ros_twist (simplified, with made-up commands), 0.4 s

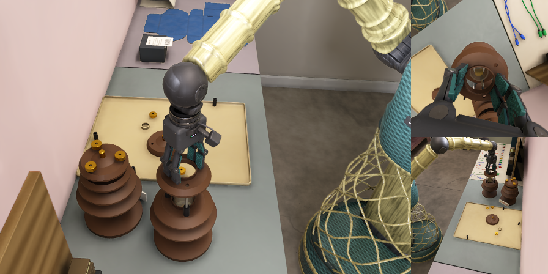R 907 -115 1097, 0 0 -100, 98 22 0, 59. Base. Camera 1189 421 1765, -39 -62 -69, -87 49 5

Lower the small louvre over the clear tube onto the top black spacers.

twist: {linear: {x: 0.000, y: 0.004, z: -0.032}, angular: {x: 0.00, y: 0.00, z: 0.00}}
gripper: {position: 0.049}
cmd_vel: {linear: {x: 0.000, y: 0.000}, angular: {z: 0.000}}
